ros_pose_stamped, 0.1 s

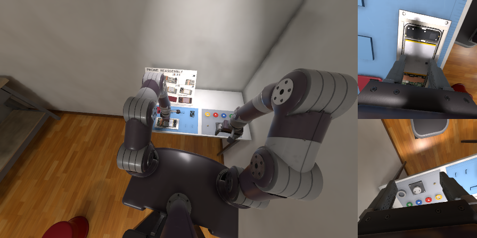R 328 -179 245, 0 0 -100, 0 100 0, 94. L 430 222 41, -1 0 -100, -99 -16 1, 50. Base. Camera 7 17 896, 48 13 -87, 25 -97 0
right_pose: {position: {x: 0.3278, y: -0.1786, z: 0.2454}, orientation: {x: 0.000, y: -1.000, z: 0.000, w: 0.001}}
right_gripper: {position: 0.0940}
left_pose: {position: {x: 0.4297, y: 0.2222, z: 0.0408}, orientation: {x: 0.761, y: -0.649, z: -0.002, w: 0.004}}
left_gripper: {position: 0.0496}
base: {forward: 0.0000, left: 0.0000, turn_left: 0.000}

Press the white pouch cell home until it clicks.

right_pose: {position: {x: 0.3280, y: -0.1784, z: 0.2454}, orientation: {x: 0.000, y: -1.000, z: 0.000, w: 0.001}}
left_pose: {position: {x: 0.4296, y: 0.2227, z: 0.0382}, orientation: {x: 0.761, y: -0.649, z: -0.002, w: 0.005}}
left_gripper: {position: 0.0324}
base: {forward: 0.0000, left: -0.0002, turn_left: 0.000}
